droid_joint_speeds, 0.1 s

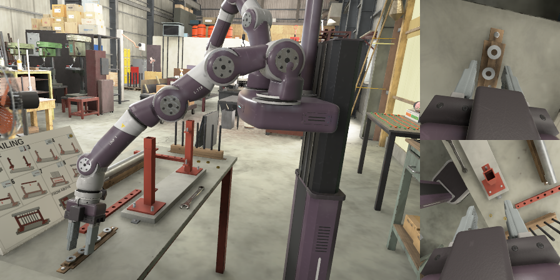R joints 55 19 13 114 27 45 -134, 300 -409 393, 18 29 -94, 85 -53 0, 50. L joints 7 99 17 22 -25 39 87, 565 313 29, 7 28 -96, 96 -26 -1, 46. Torso joints 883. Base. Camera 214 1034 527, 3 -97 -24, -100 -4 5

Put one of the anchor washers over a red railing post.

[0.00, 0.00, 0.00, 0.00, 0.00, 0.00, 0.00, 0.46, 0.00, 0.00, 0.01, 0.00, -0.01, -0.01, 0.01, 0.51, 0.000, 0.000, 0.000, 0.00]
